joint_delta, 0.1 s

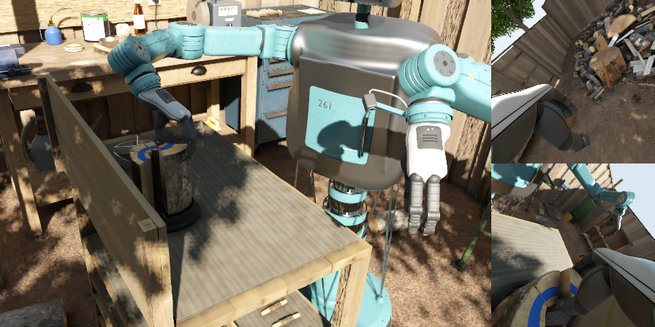R joints 104 32 -91 58 132 -76 -81, 598 -161 186, 15 11 -98, -19 98 8, 50, tips 15 14 125, 21 79 126, 4 79 126. L joints 98 52 -68 97 52 -99 62, 586 351 243, 3 8 -100, -87 -48 -7, 47, tips 16 -15 125, 21 -78 126, 4 -78 126. Torso joints 283. Base. Camera 1174 482 620, -69 -54 -48, -62 78 2

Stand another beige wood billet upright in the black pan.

R493502494504502511493485t501514498i499490499m500496499 L500500500500500500500501t500500500i500499500m500500500 B500500500
